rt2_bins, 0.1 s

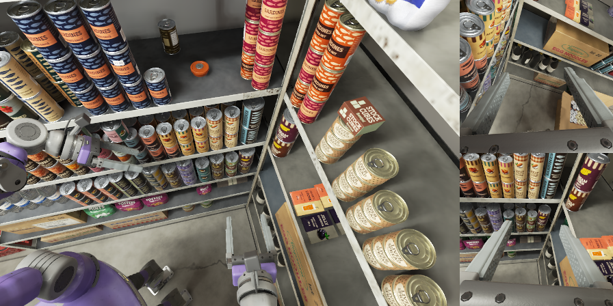R 448 -158 259, 59 64 -50, 75 -66 4, 70. L 358 192 222, 61 -48 -63, -27 -87 41, 80. Camera 332 -203 793, 36 33 -87, 70 -71 2

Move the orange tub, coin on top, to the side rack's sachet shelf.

0 134 145 134 129 127 127 32 128 128 128 128 128 128 0
